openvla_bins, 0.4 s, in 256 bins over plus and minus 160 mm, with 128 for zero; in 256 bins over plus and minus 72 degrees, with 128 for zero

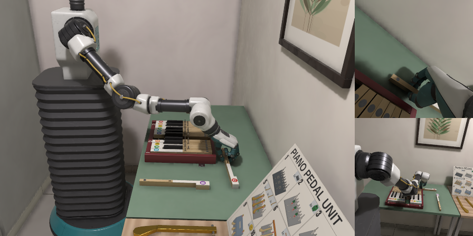R 192 159 1210, 2 91 42, 100 -3 0, 8, tips 15 34 124, 24 58 125, 6 58 125, -10 40 63, -21 39 57. Base. Camera 665, 2 -91 -42

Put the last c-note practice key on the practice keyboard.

128 94 112 128 128 128 0 128 128 128 128 128 128 128 128 128 128 128 125 128 128 126 128 128 128
